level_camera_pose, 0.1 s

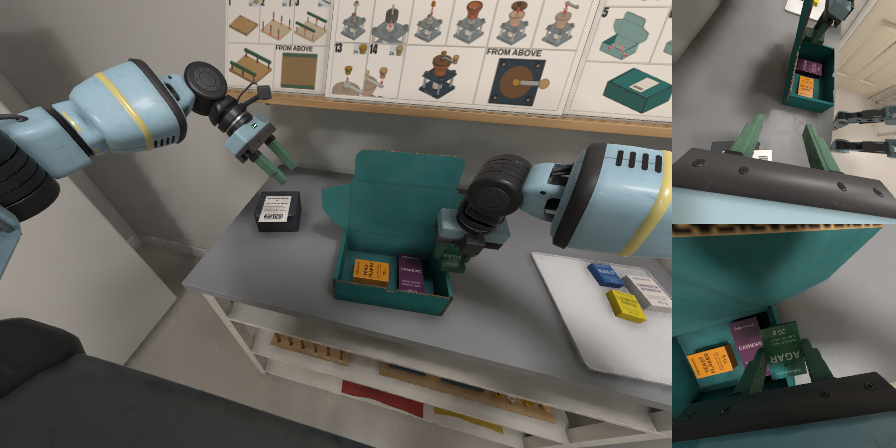R 252 406 330, 6 98 17, 98 -2 -21, 47. L -111 281 468, 65 74 -13, -18 -2 -98, 55. Base. Head 14 44. Camera 516, 0 69 72, 100 0 0
R563601332506598517598498479047 L472570367565574487482498402055 B500500500 E500500

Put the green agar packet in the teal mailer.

R549602333504598518598499483041 E499500
